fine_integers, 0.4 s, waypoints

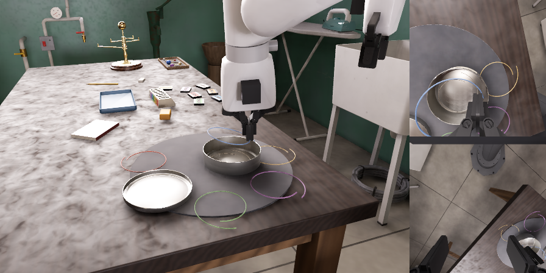R 442 -136 1024, 0 0 -100, 0 100 0, 89. L 613 65 899, 2 -17 -99, -82 -57 8, 0. Camera 329 605 1155, 54 -73 -42, -81 -59 -1
44228,-13636,102385,-6,-31413,-4,8900,61259,6550,89867,26665,-13738,1412,0

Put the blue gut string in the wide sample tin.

44208,-13647,102382,-5,-31415,-4,8900,61200,6584,86507,26535,-13647,1249,0
